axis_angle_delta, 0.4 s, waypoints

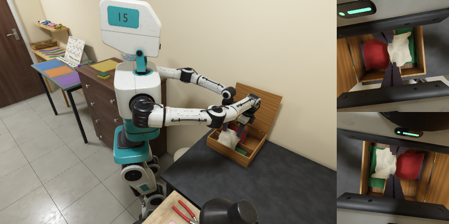R 618 -105 101, -3 8 -100, 79 61 3, 2. L 559 -33 94, 7 -4 -100, -80 -60 -3, 3. Base. Camera 42 -888 883, 14 81 -58, 98 -17 0

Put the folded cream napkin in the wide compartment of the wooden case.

right position: 3.9 2.9 -2.5; rotation: 0.60 -0.80 0.00 10.3; gripper: 0.0
left position: 3.8 2.9 -2.2; rotation: 0.59 -0.81 0.00 5.8; gripper: 0.0
base: 0.0 0.0 0.0
